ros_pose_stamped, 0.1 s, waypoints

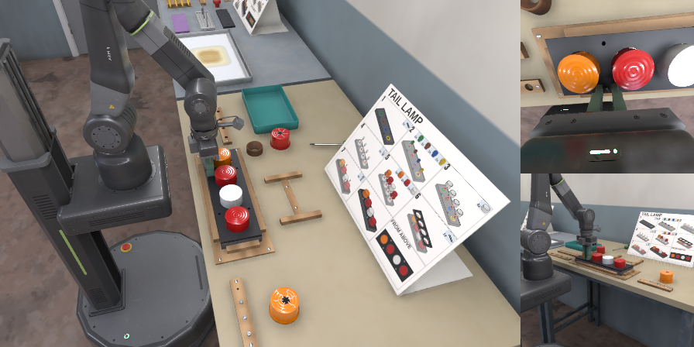R 295 -111 49, 0 0 -100, 0 -100 0, 15. Base. Camera 236 -891 760, 18 70 -69, 97 -25 0
pose: {position: {x: 0.2950, y: -0.1111, z: 0.0489}, orientation: {x: 1.000, y: 0.001, z: 0.001, w: 0.000}}
gripper: {position: 0.0146}
base: {forward: 0.0000, left: 0.0000, turn_left: 0.000}

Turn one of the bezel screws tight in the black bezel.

pose: {position: {x: 0.2948, y: -0.1114, z: 0.0485}, orientation: {x: 0.979, y: 0.203, z: 0.001, w: 0.000}}
base: {forward: 0.0006, left: 0.0003, turn_left: 0.000}
